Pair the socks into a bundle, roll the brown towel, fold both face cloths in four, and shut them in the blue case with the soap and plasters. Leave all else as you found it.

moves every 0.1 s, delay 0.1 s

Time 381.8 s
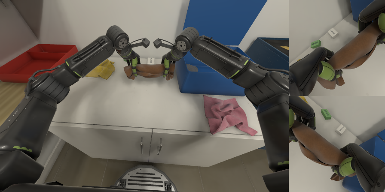C549 R527591371487598484491515599016t515531624i521562625m504563625r487558622l473559609e591556303 L490593373510598483479485403024t515471624i521432625m504431625r487436622l473434609e422564312 E503549

Li501500500
hold
hold
hold
R500495499t500499500 L500495499e501494501
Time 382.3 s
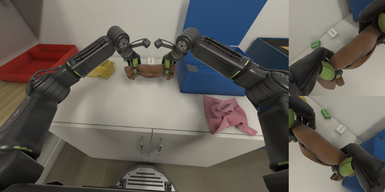C549 R528591371487598484491515599016t515531624i521562625m504563625r487557622l473559609e591556302 L490593373511598483479485403025t516471625i521431626m504431625r487436622l473434609e422564312 E503549

R500488498e499489501 L500488499t499499500e501487501
R500480499e499482501 L500480499e501481501
R500474499t500501500e498479501 L500475498e502478501
R500473499e498478501 L500473499l500501500e502477501
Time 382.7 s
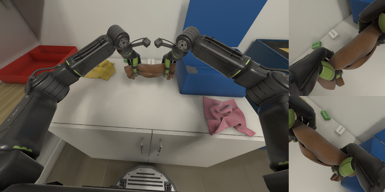C549 R528590371487598484491515599018t515529624i521562625m504562625r487557622l473559609e591556302 L490592373511598483479485403026t516472625i521431626m504431625r487436622l473434609e422563312 E503549

R500477499e498479501 L500476499500500500500e502478501
R500481499e499481501 L500480499e502481500
R500479499e499479501 L500478499e502479500
R500477499e499478501 L500477499e501478500
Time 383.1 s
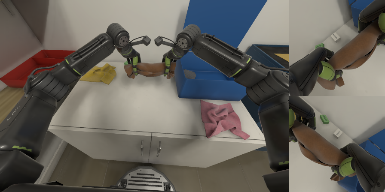C549 R528589371487598484491515599017t515530624i521562625m504562625r487557622l473559609e591555303 L490591373511598483479485403026t515472625i521431626m504431625r487436622l473435609e422562312 E503549

R500476498e499478501 L499477499e501478500
R500480498e499480501 L499480498e501480500
R500487499e499484500 L500486498e500484500
R500495499 L500494499
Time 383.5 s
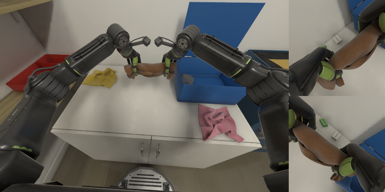C549 R528590371487598484491514599017t515530624i521562625m504562625r487557622l473559609e591556302 L490592373511598483479485403026t515472625i521431626m504431625r487436622l473435609e422563312 E503549

hold
hold
hold
hold
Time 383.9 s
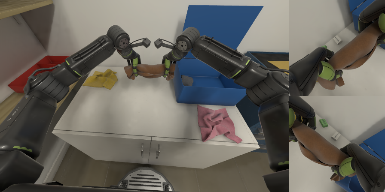C549 R528591371487598484491515599017t515530624i521562625m504562625r487557622l473559609e591556302 L490592373511598483479485403026t515472625i521431626m504431625r487436622l473435609e422563312 E503549

B500499500
B500494500
B500485500
B500476500
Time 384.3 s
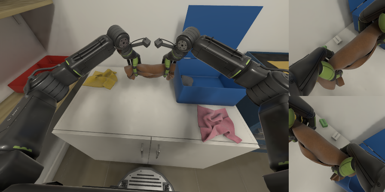C549 R528591371487598484491515599017t515530624i521562625m504562625r487557622l473559609e592556302 L491592373511598483479485403026t515472625i521431626m504431625r487436622l473435609e423563312 E503549

B499467500
B499458499
B499451499
B499446499
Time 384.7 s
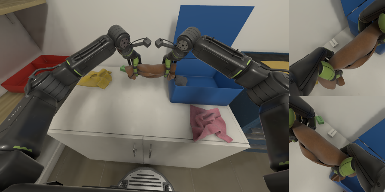C549 R529591371487598484491515599017t515530624i521562625m504562625r487557622l473559609e593556302 L491592373511598483479485403026t515472625i521431626m504431625r487436622l472435609e424563312 E503549

B499442500
B499439500
B499436499
B499436499
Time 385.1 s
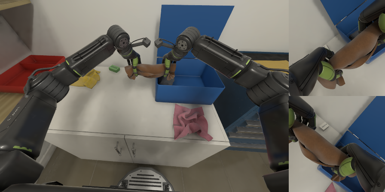C549 R528591371487598484491515599017t515530624i521562625m504562625r487557622l473559609e592556302 L490592373511598483479485403026t515472625i521431626m504431625r487436622l473435609e423563312 E503549

B499437499
B499439499
B499443499
B499448500
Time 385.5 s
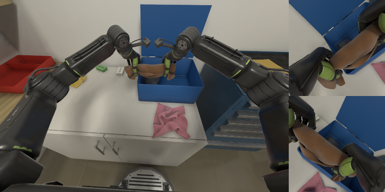C549 R528591371487598484491515599017t515530624i521562625m504562625r487557622l473559609e591556302 L490592373510598483479485403026t515472625i521431626m504431625r487436622l473435609e422563312 E503549

B499454500
B500461500
B500469499
B500478499
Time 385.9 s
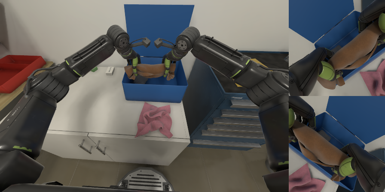C549 R527591371487598484491514599017t515530624i521562625m504562625r487557622l473559609e590556302 L490592373510598483479485403026t515472625i521431626m504431625r487436622l473435609e421563312 E503549

B500488500
hold
hold
hold
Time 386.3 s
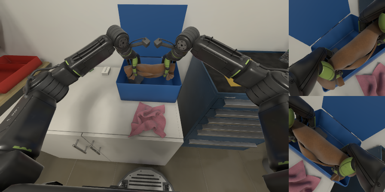C549 R527591371487598484491515599017t515530624i521562625m504562625r487557622l473559609e590556302 L489592373510598483479485403026t515472625i521431626m504431625r487436622l473435609e420563312 E503549

hold
L503499499500500500500
hold
hold
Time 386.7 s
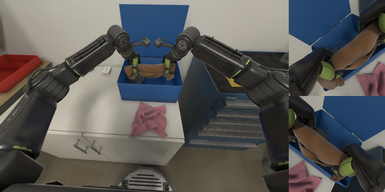C549 R528591371487598484491515599017t515530624i521562625m504562625r487557622l473559609e592556302 L490592373511598483479485403026t515472625i521431626m504431625r487436622l473435609e422563312 E503549

L499498498
hold
hold
L500499499
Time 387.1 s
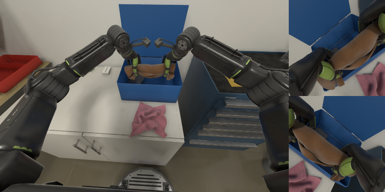C549 R528591371487598484491515599017t515530624i521562625m504562625r487557622l473559609e592556302 L490592373511598482479485403026t515472625i521431626m504431625r487436622l473435609e422563312 E503549

R500499502 L500500502
R499501509498500500500 L500501509498500500500
R499504516497500500500 L499503516497500500500
R499507522496499500500 L498507521496499500500
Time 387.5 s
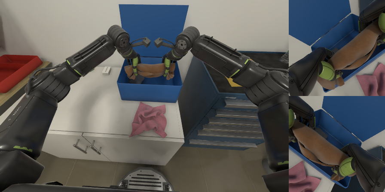C549 R528591373487598483491516598017t515530624i521562625m504562625r487557622l473559609e590556303 L490593375511598481479484404026t515472625i521431626m504431625r487436622l473435609e424563313 E503549

R499512521495499500500 L499512521495499500500
R499518514495500500500 L499518514495500501500
R499524507495500500500 L499524507495500501500
R500529504495500500500 L500531503495500500500
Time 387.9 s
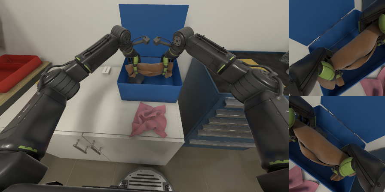C549 R527597381487596475490523597017t515530624i521562625m504562625r487557622l473559609e580557306 L490598383510596474480477405026t515472625i521431626m504431625r487436622l473435609e432562314 E503549

R500533503495500500500 L500534502495500500500
R500535502495500500500 L500535502495500500500
R500535499495500500500 L500534500495500501500
R500533496495500500500 L500533497494500501500
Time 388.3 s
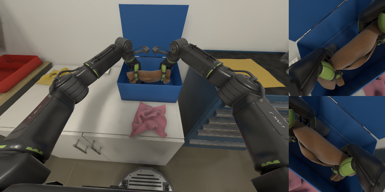C549 R527611383486594467490531594017t515530624i521562625m504562625r487557622l473559609e574563308 L490613385510594466480469407026t515472625i521431626m504431625r487436622l473435609e438567314 E503549

R500532494494500500500 L500532494494500500500
R499531491495500500500 L499531491495500500500
R499529489496501500500 L499529489496499501500
R500524487497500500500e499510498 L499524487497499501500
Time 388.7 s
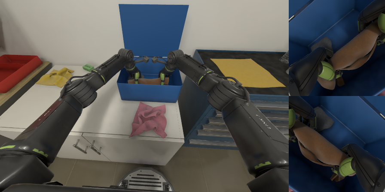C549 R527626380486590459490539591017t515530624i521562625m504562625r487557622l473559609e568569308 L490627382510590458480460410026t515472625i521431626m504431625r487436622l473435609e443572314 E503549

R500519486498500500500e504508498 L499519487498500500500
R500512488499500500500 L499513488
R499507491 L499507490
R500502495
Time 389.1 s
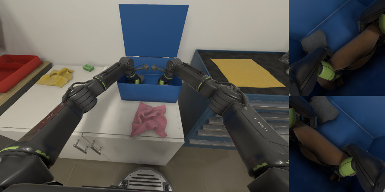C549 R527635376486589456490543590017t515530624i521562625m504562625r487557622l473559609e571573306 L489637378509589455480457412025t515472625i521431626m504431625r487436622l473435609e441578312 E503549

L499500498
hold
hold
hold
